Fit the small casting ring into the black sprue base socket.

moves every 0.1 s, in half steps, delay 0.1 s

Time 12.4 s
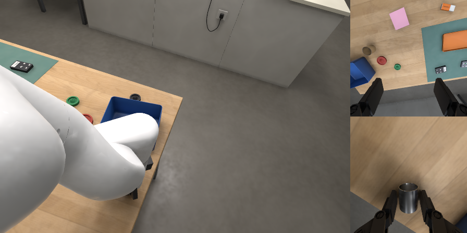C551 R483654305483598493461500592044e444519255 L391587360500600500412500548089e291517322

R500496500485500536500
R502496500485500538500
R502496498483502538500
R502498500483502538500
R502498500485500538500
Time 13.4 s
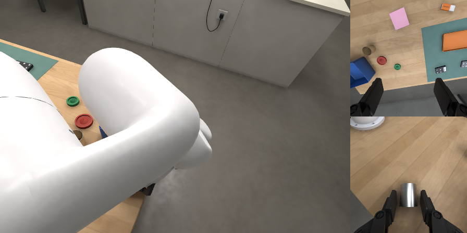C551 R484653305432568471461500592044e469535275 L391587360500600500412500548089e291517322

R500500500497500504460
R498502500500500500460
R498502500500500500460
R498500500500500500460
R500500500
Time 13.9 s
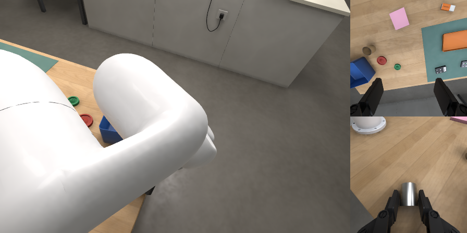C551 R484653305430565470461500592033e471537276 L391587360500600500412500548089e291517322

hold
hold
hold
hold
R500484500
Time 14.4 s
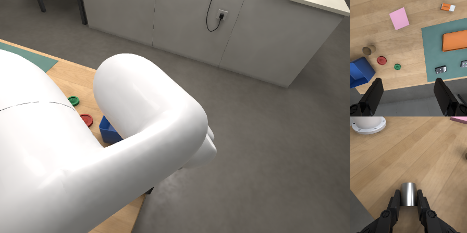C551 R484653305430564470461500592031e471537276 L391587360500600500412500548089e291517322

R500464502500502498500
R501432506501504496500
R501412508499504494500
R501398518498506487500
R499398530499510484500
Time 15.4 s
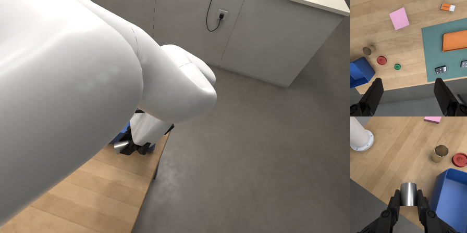C551 R483623320444580479477510597031e454523264 L391587360500600500412500548089e291517322

R495502584498520463500
R497500587498520463500
R495502584498518463500
R497502585498520463500
R495502584498520463500
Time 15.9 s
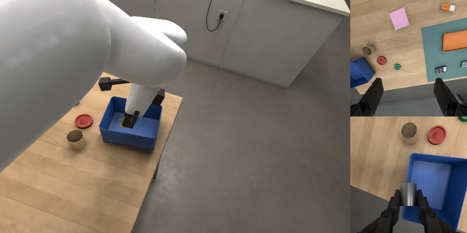C551 R482623343471594485500516599031e450523267 L391587360500600500412500548089e291517322

R495502584498520463500
R495500584498518463500
R497500583498518463500
R497500583498520463500
R497502583498520463500
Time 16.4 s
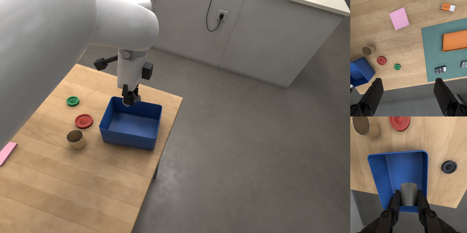C551 R481623365499599486522514597031e448527276 L391587360500600500412500548089e291517322

R497504585498520463500
R497510583498520465500
R498522579496518465500
R498550569496518467500
R498574557497514471500
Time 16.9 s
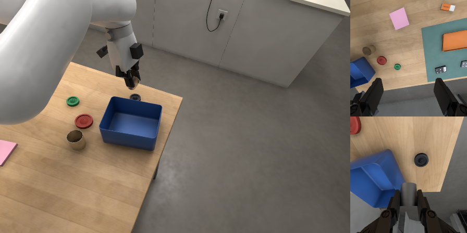C551 R479625385525595482542506591031e444538293 L391587360500600500412500548089e291517322

R502584537498510479500
R501576518501506486500
R503556507
R502540502
R502520500
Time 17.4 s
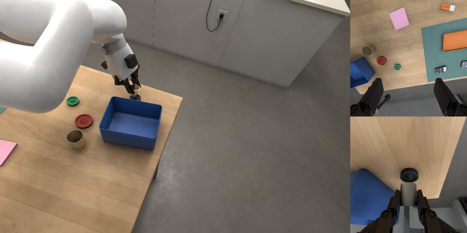C551 R479643392537591480548500587031e441551305 L391587360500600500412500548089e291517322

hold
hold
hold
R504504499
R509508497
R509514497
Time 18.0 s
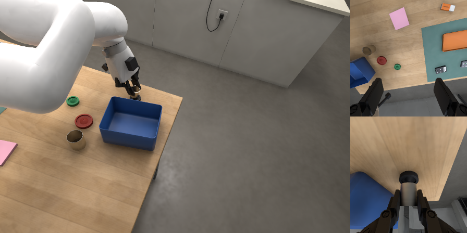C551 R479645392537591480548500588031e441552305 L391587360500600500412500548089e291517322

R504514499
R500512500
R500508500
R502504498
R505502497
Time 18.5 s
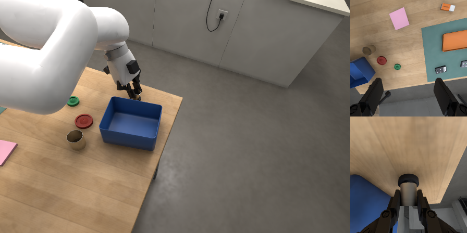C551 R480648392537591480548500588031e442553306 L391587360500600500412500548089e291517322

R505500497499500496500
R502500498497500493500
R498502502492500488500
R498502502489500484500
R493504503487500479500
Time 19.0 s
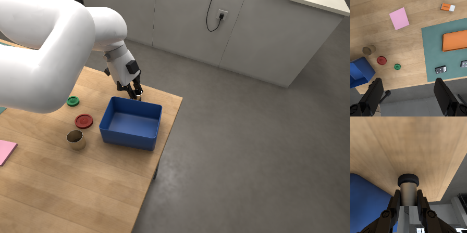C551 R481648392542588477548500587031e441554307 L391587360500600500412500548089e291517322

R495504503488500477500
R495506503489500480500
R496506501491500482500
R498506502494500489500
R498508502
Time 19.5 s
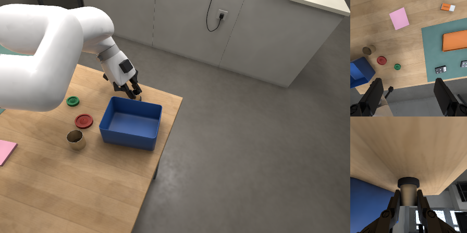C551 R480649392556577470548500588031e435563311 L391587360500600500412500548089e291517322

hold
R500506498
hold
hold
R500504498
R500502498500500500521
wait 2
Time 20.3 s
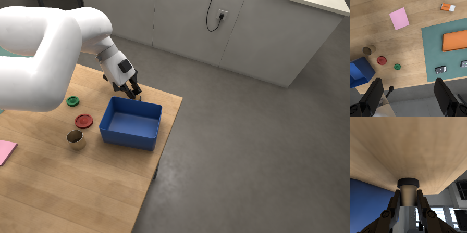C551 R480649392556577469549499587031e434565312 L391587360500600500412500548089e291517322

hold
hold
hold
R500496502
R500484500
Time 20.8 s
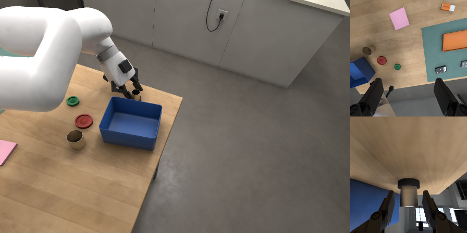C551 R480650392556577469549500587052e434565312 L391587360500600500412500548089e291517322

R500468500
R500442500
R498426500
R500420502
R500430500
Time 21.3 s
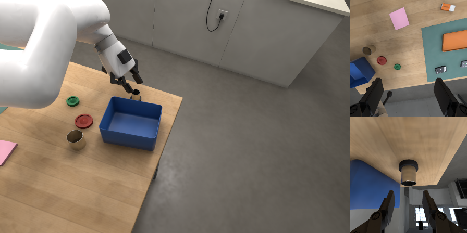C551 R480637392556577469548499588052e434560310 L391587360500600500412500548089e291517322

R500450498
R500464500
R500482500
hold
hold
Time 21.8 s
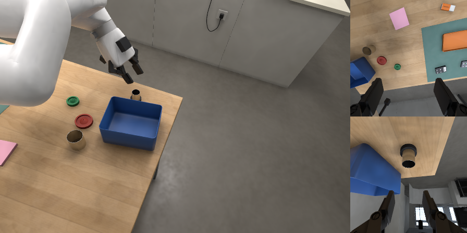C551 R480627392556577469548499587052e434556308 L391587360500600500412500548089e291517322

hold
hold
hold
hold
hold
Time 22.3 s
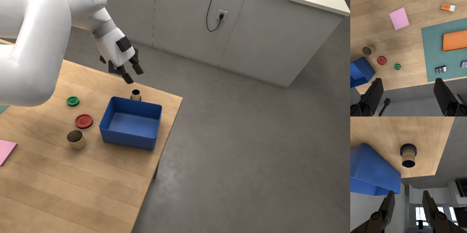C551 R480627392556577469549500587052e434557308 L391587360500600500412500548089e291517322

hold
hold
hold
hold
hold
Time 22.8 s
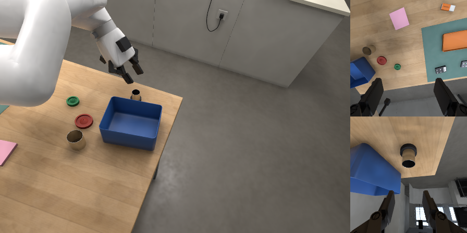C551 R480627392556577469549500587052e434557308 L391587360500600500412500548089e291517322

done
